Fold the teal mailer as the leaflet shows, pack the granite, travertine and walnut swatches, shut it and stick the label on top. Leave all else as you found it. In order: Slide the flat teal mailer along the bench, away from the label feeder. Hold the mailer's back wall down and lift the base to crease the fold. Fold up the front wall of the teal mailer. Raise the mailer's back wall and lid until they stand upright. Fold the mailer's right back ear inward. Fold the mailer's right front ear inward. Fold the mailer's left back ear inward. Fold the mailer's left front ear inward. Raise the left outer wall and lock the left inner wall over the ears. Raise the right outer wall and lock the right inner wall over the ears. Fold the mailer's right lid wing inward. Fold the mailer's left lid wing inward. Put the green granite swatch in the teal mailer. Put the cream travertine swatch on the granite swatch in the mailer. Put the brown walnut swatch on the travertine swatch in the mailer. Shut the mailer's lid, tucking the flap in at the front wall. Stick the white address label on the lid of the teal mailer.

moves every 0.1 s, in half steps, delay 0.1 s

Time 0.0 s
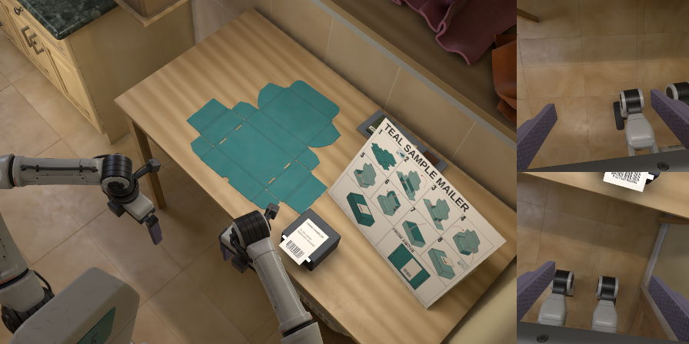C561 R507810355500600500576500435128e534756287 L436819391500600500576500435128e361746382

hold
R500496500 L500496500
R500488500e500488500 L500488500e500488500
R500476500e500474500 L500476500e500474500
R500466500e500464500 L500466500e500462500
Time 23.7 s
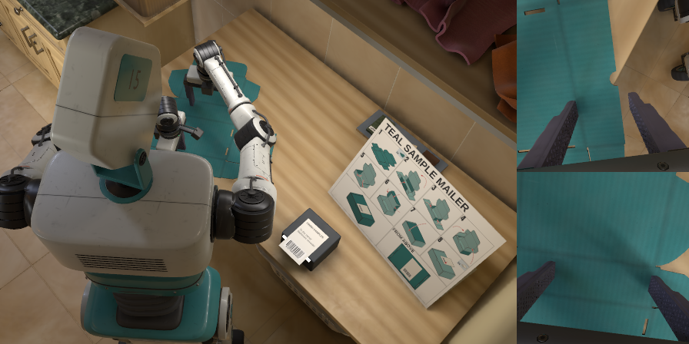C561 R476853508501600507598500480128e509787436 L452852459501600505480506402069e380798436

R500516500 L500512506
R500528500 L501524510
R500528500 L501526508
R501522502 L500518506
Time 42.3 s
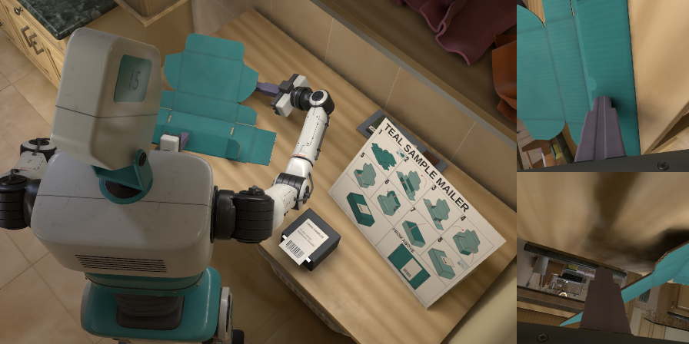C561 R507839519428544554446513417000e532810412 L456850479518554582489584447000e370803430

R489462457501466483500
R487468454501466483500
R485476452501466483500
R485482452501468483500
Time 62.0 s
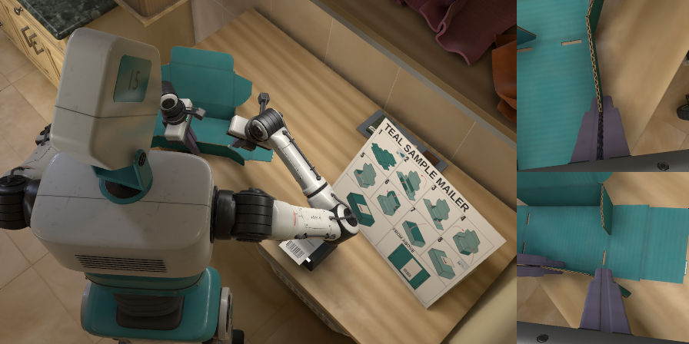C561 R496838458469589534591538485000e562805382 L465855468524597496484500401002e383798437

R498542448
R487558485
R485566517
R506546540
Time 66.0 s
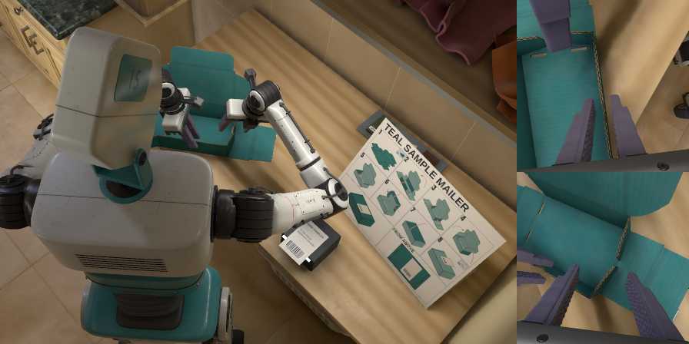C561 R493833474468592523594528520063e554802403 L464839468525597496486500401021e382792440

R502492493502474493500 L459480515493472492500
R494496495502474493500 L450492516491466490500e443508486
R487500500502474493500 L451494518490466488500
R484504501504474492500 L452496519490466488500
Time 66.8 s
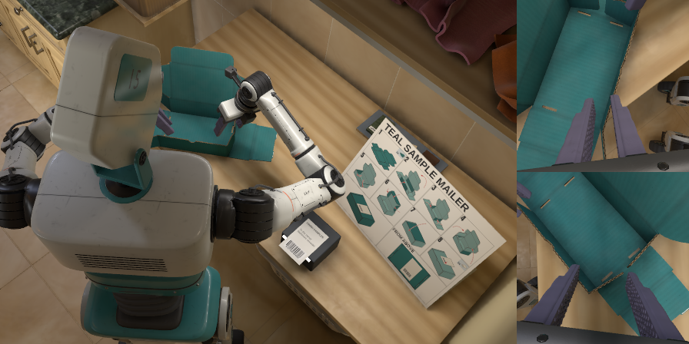C561 R489833474471594515582517554063e552798409 L445835475539592501530488406021e362796433

R482504504505474494500 L457496522491466490500
R484504503505476494500 L464500524491468490500
R484504503504476492500 L469502527493468490500
R482504504504474492500 L471504528493466490500
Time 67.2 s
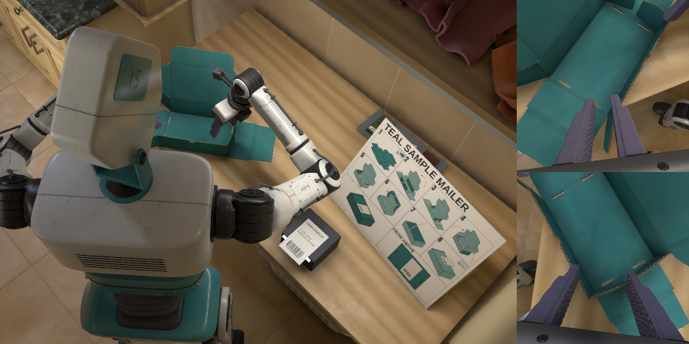C561 R485834475473595513571511569063e550797413 L436834480546589505552478417021e354797428

R482504504504474492500 L472504530493466490500
R484504503503474495500 L474504529490466488500
R482504504503474495500 L472502530490466488500
R482504508504476492500 L471502528493466490500
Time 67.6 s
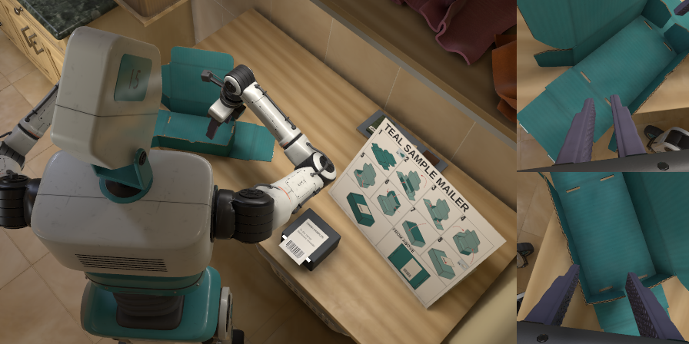C561 R481835476475596509554506584063e546796418 L429835487551585513570467437021e349800423

R477504514504476492500 L472504530493466490500
R474506519502474493500 L475506533493466490500
R473506521500474494500 L477506541493466490500
R471506522501474496500 L484506549493466490500
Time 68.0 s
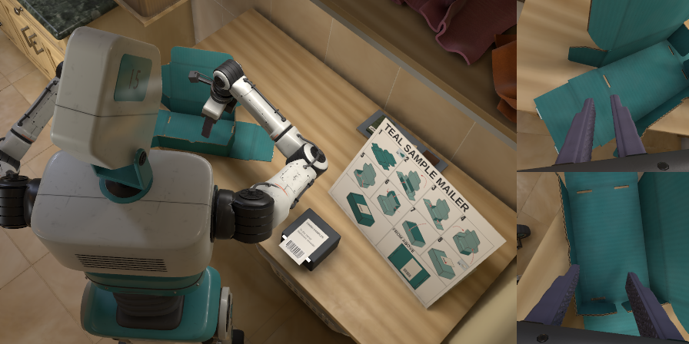C561 R475836479479598506537502593063e539793424 L424836495554582521581458459021e348801420

R472506524501474496500 L490508554491466490500
R472508524502474493500 L493510557491466490500
R473508521502476493500 L492510553493468490500
R483504514501486497500 L494504533496480495500
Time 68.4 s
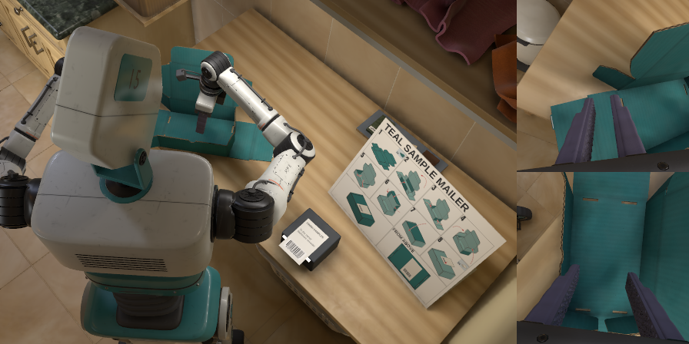C561 R470838483482598503521500598063e533791428 L422838505554580528584450481021e351802422

hold
hold
R500500500500500500500 L499502498
hold
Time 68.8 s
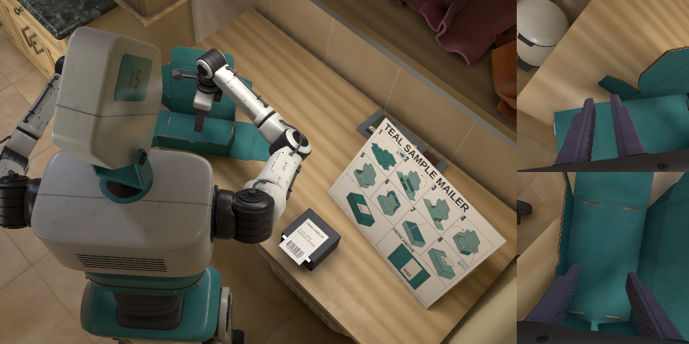C561 R468838485483598503517500599063e531790430 L421838508553579531585449486021e352802422

hold
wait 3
R502498499
hold
R500500500
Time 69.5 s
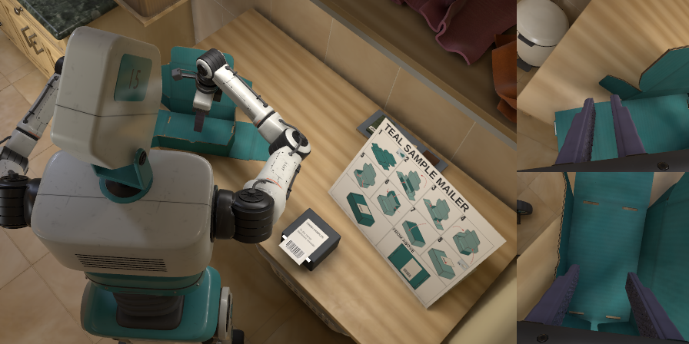C561 R468838485483598503517500599063e531790430 L421838508553579531585449486021e352802422

hold
hold
R500532500 L513504536500500500478
R500562500 L526510569
R500576500 L534516582
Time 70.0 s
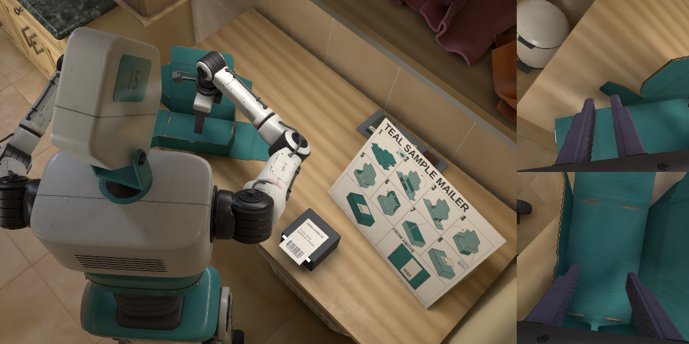C561 R468844485483598503517500599063e530792429 L424839515553579530585449486021e358800427

R500572500 L534522573502500499500
R498552501 L539536551
R498532501 L542552527
R500520500 L538554507
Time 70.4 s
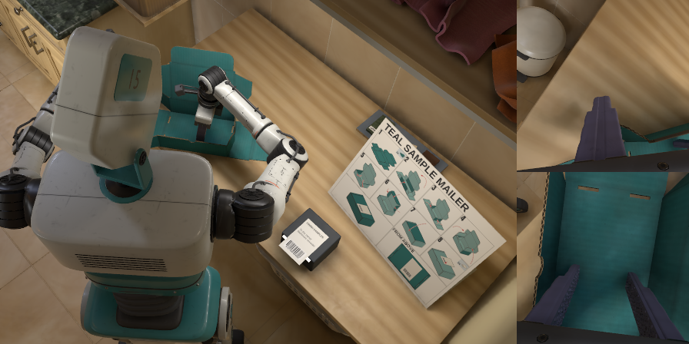C561 R468856485483598503517500599063e529796427 L432847526554579530584448486000e371797435

R500514500 L526548490
R500516500 L498532467498500501500
L473512448496502501500
L474500433492504501500
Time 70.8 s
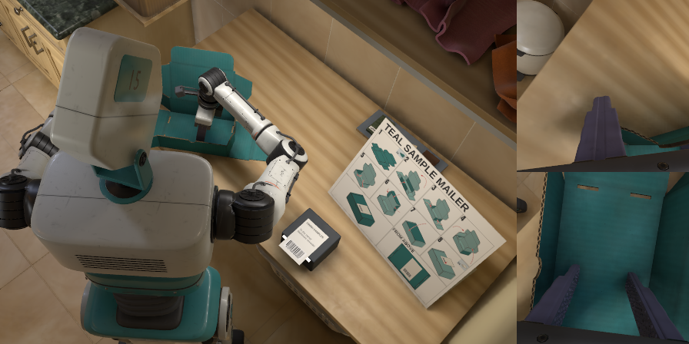C561 R468856485483598503517500599063e529796427 L433853522553579530585449486000e371800433

L491496425490506501500
L501488429e454516466
L506486431497502503500
L519490440
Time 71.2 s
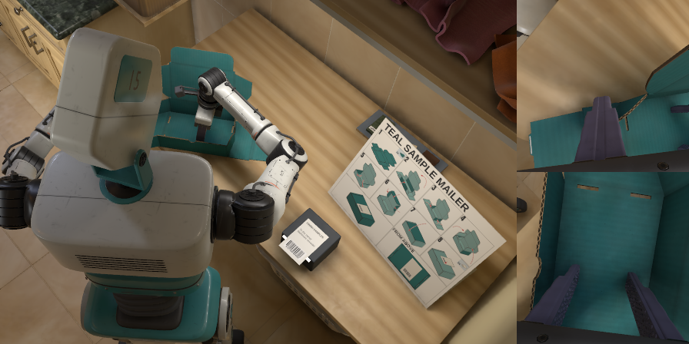C561 R468856485483598503517500599063e529796427 L431851506553581526585449486000e361805425

L536496453499500504500
L547504464501500504500
L554510477501500504500
L551512490
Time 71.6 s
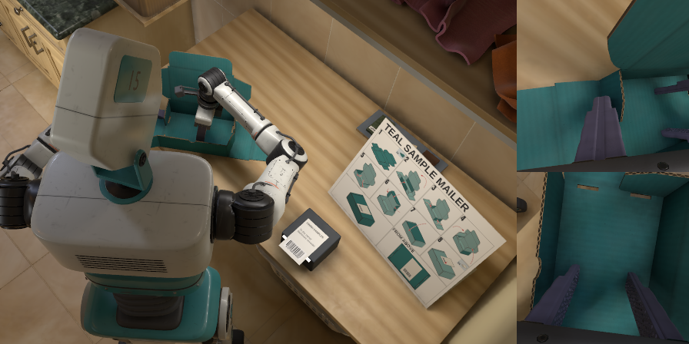C561 R468856485483598503517500599063e529797427 L440851496550582527587452486000e361809420

L549510503
L539508511
L530504516500500500500
L521502521
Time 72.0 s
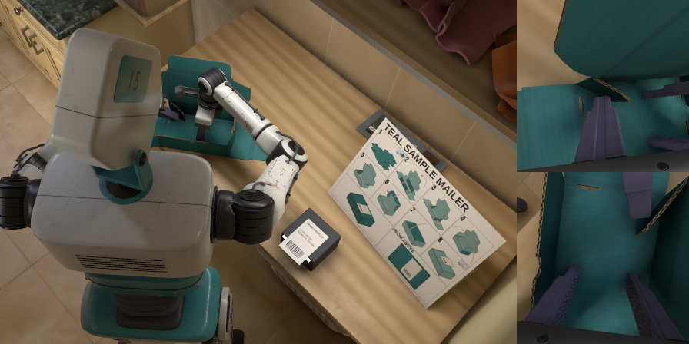C561 R468856485483598503517500599063e529797427 L448852497550583526587453486000e366809423

L516504518
L510504512
L501496502
L483468478
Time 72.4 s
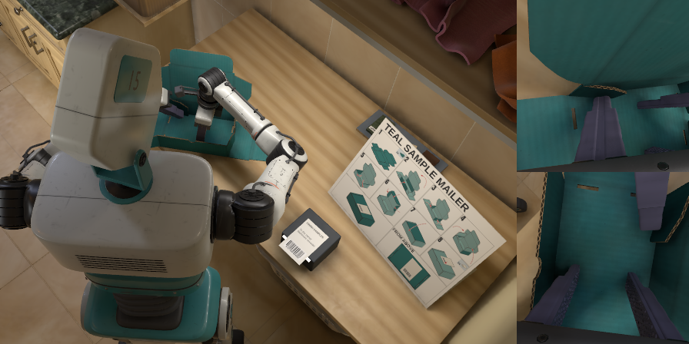C561 R468856485483598503517500599063e529797427 L451852499549583527587453486000e370808425

L465440455501500502500
L446436442498502507500
L432448438493504513500
L428466432492504515500
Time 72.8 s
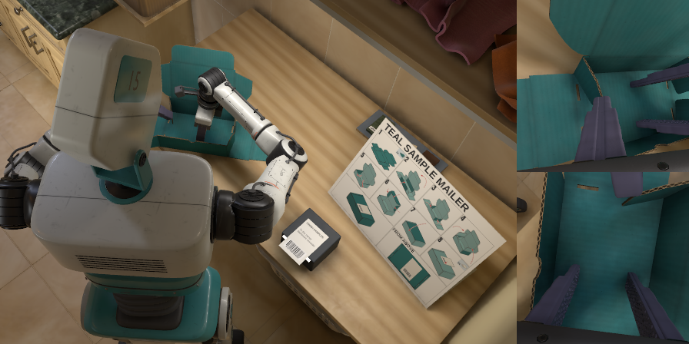C561 R468856485483598503517500599063e529797427 L441839488546585525589457485000e359807422

L430482426492504515500
L436500415
L447514412497502503500
L464528427
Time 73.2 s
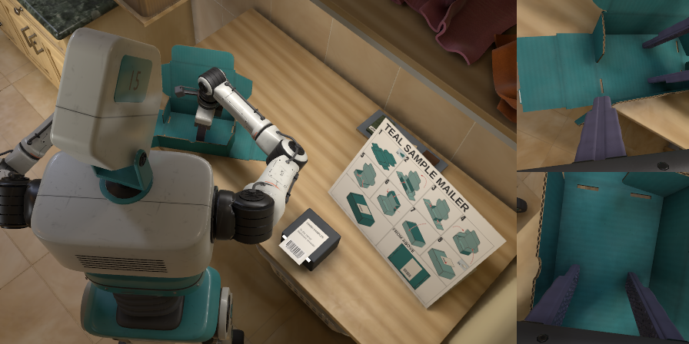C561 R468856485483598503517500599063e529797427 L428838470540589522591462485000e346807412

L483542453
L507558483
L522566510
L508544539
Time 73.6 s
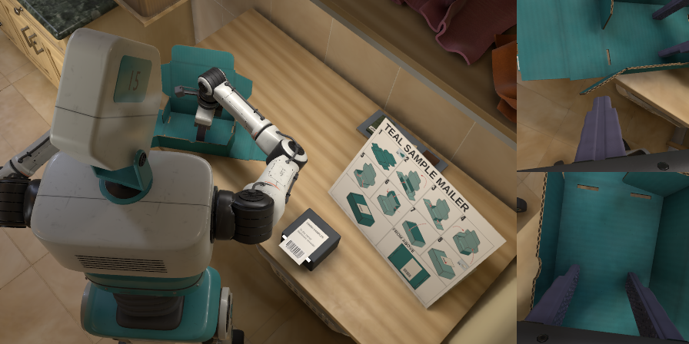C561 R468856485483598503517500599063e529797427 L427847464540589522591462485000e343808405

L486518557
L487502559
L499500551
L514500546
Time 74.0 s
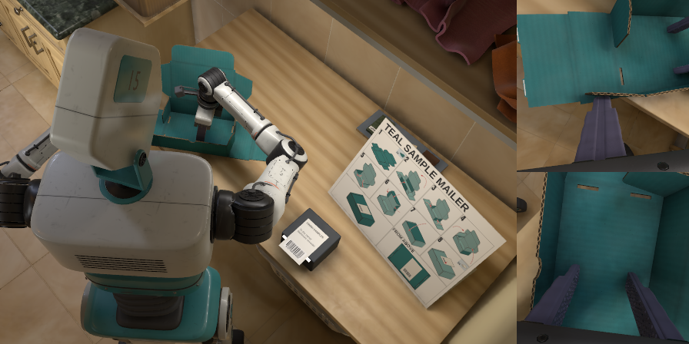C561 R468856485483598503517500599063e529797427 L426851476540589521591462485000e347809410

L526500542
L538502534
L546504527
L545508517
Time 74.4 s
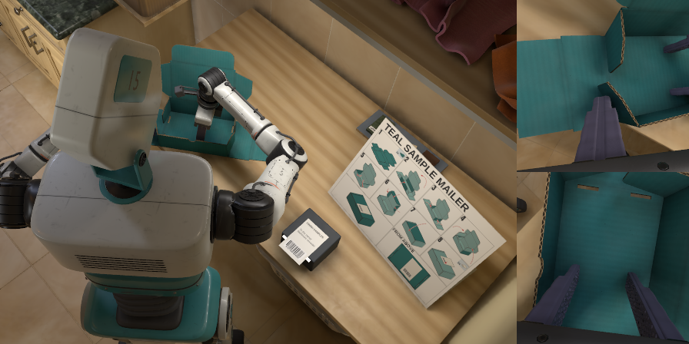C561 R468856485483598503517500599063e529797427 L433851483540589521591462485000e353809416

L544512507
L547506498
L551498488
L543494484
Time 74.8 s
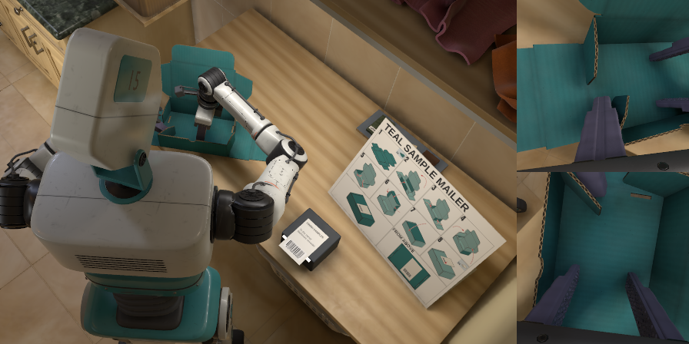C561 R468856485483598503517500599063e529796427 L442852483540589521591462485000e361810419

L531496484
L519498488
L512500490
L506500494
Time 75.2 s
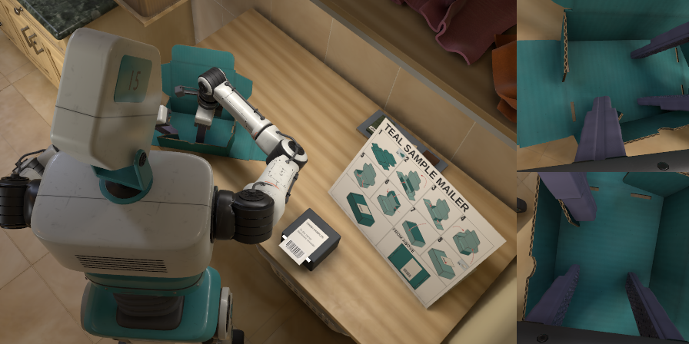C561 R468856485483598503517500599063e529797427 L448851480540589522591462485000e365811420

L499496503
L481474527
L460450546
L448438540
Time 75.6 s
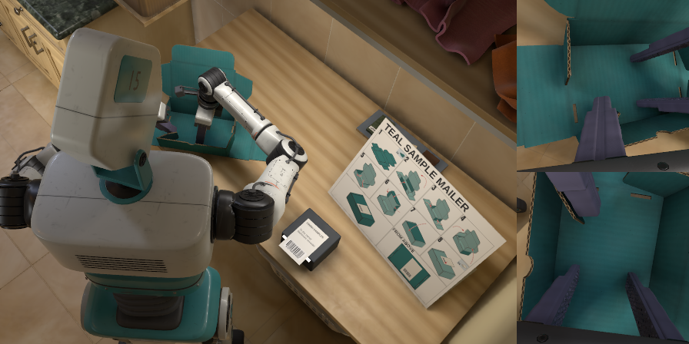C561 R468856485483598503517500599063e529796427 L445845484540589522591462485000e364808423

L445442519
L466464506
L488488502
hold
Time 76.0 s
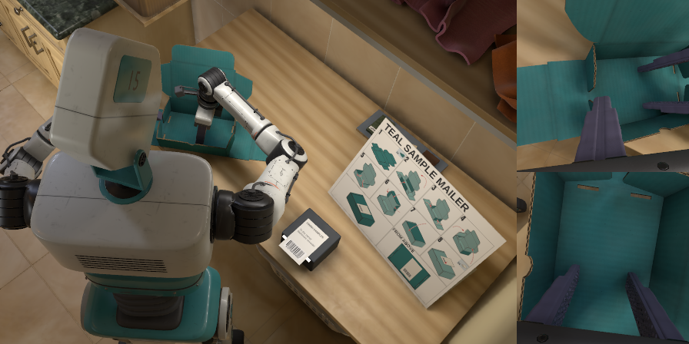C561 R468856485483598503517500599063e529796427 L437837487540589522591462485000e360805424

hold
hold
hold
L501504504
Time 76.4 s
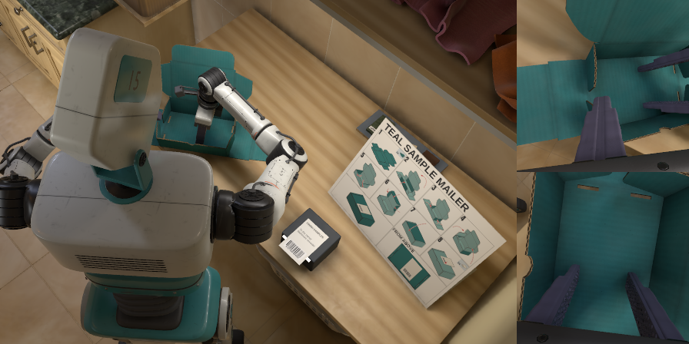C561 R468856485483598503517500599063e529797427 L437837487540589522591462485000e360805424

hold
hold
hold
L480506509493502513540
L457510516484504524540
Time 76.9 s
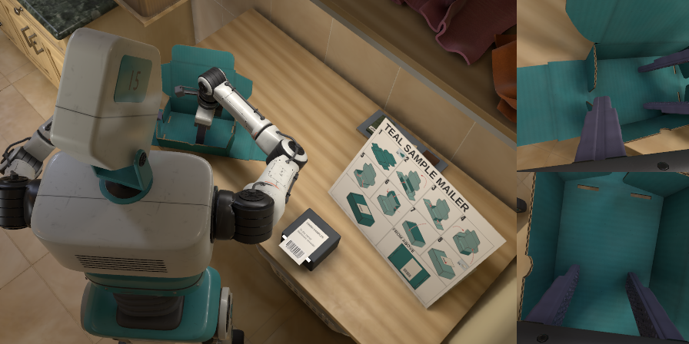C561 R468856485483598503517500599063e529797427 L437837487539589521592463485000e360804426

L449510518481506527540
L449512516484506528540
L443524518485504526540
L440540521486504523540
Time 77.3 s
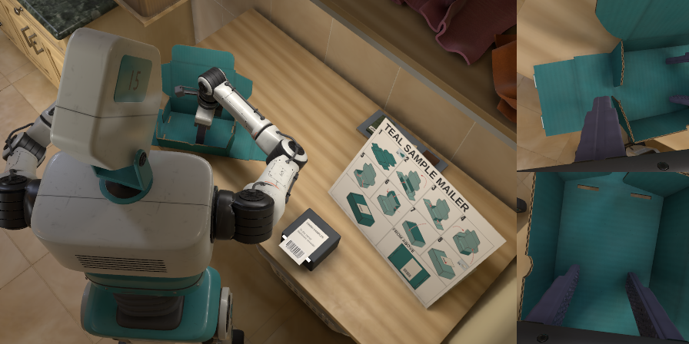C561 R468856485483598503517500599063e529797427 L426840490521597508597480484000e363797433

L438556522488504521540
L441562519490502516540
L464554513495500504526
L491540505498500494500
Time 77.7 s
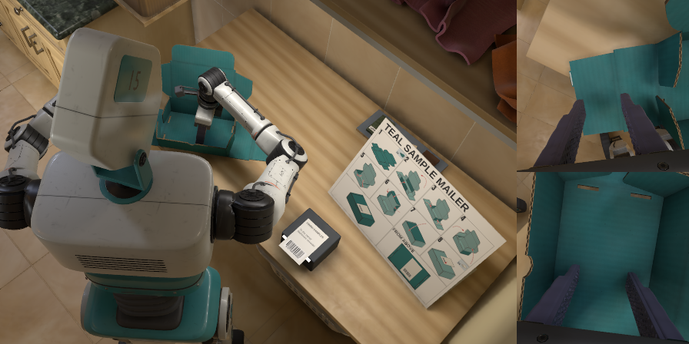C561 R468856485483598503517500599063e529797427 L414850494509600499598491483056e364795435

L506528500500500494500
L508522499
L509512501
L507504502
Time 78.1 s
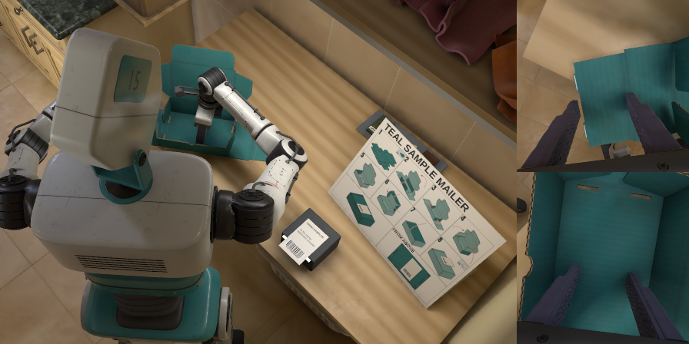C561 R468856485483598503517500599063e529796427 L414856494512599498598488484063e364797433

L506502500
L506502500
L508502499
L508500499
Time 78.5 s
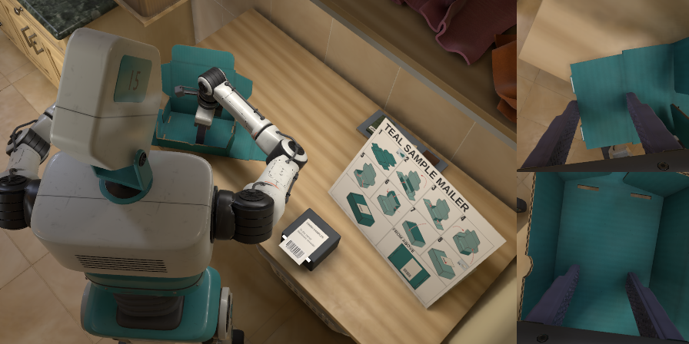C561 R468856485483598503517500599063e529796427 L414857494511599499598489484064e365797433

L508498499499500496500
L508494499
L508486499
L510478499e496488508
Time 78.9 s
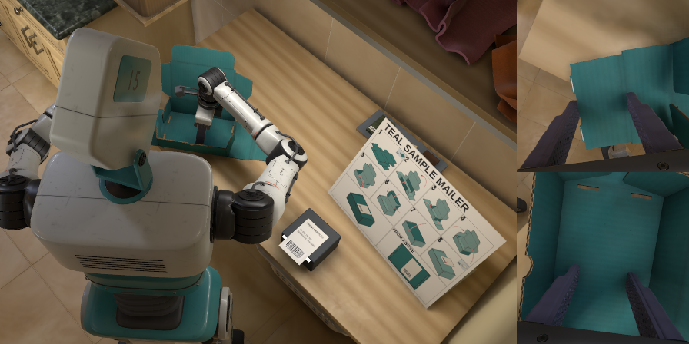C561 R468856485483599503517500599063e529796427 L415856494512599499598488484064e365797433

L512462498498500486500
L516448497497500471500
L522436497499500463500
L530432495501498462500
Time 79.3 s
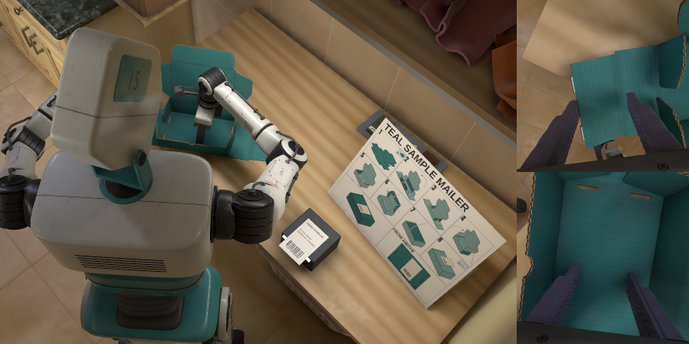C561 R468856485483598503517500599063e529796427 L416847494524597498596476484064e360796432

L540432494503498461500
L549436491503498461500
L560444490501496464500
R501516497 L568452489502494466500
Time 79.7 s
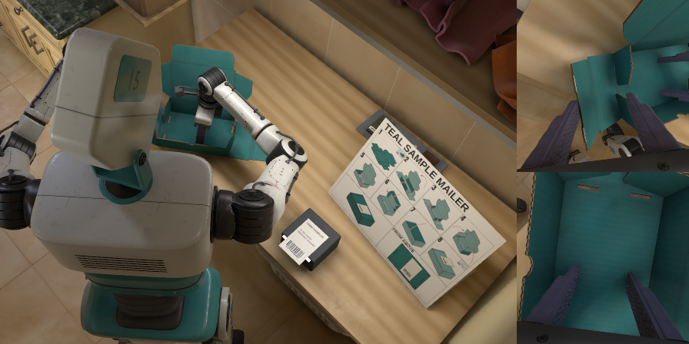C561 R468856485483598503517500599063e529796427 L425832492549587501586451485064e357798429

L576464489501494470500
L582478487502496479500
L582492489502498487500
L568502489
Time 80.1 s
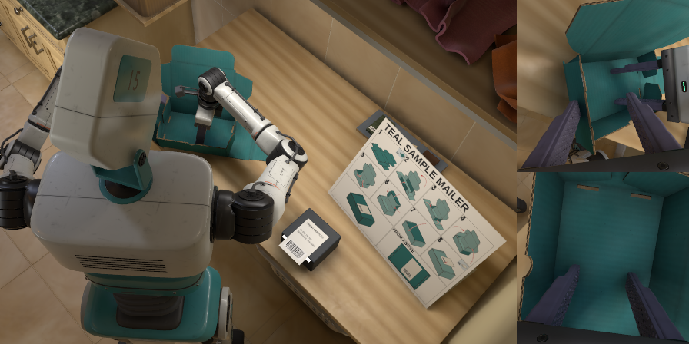C561 R468856485483598503517500599063e529796427 L439825490564577504577437487064e360802427

L513496500501498497500
L451486511502498499500
L413490517502498499500
L403496518
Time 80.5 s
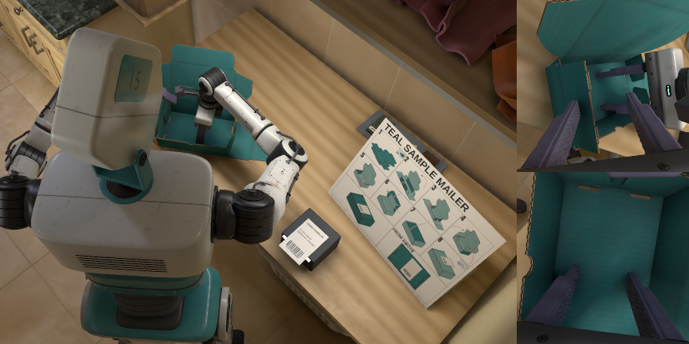C561 R468856485483598503517500599063e529796427 L442824489565576506576436487064e361803427

L399502519501500502500
L400510521499500504500
L414536521499500504500
L435558520499500504500
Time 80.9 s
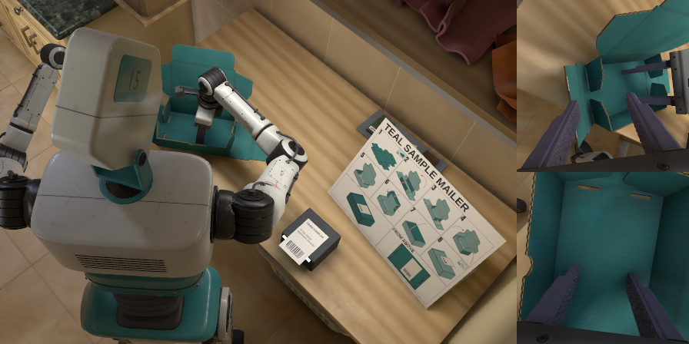C561 R468856485483598503517500599063e529796427 L418825494564576507576437487063e349800423

L464546513
L489518506501500502500
hold
hold
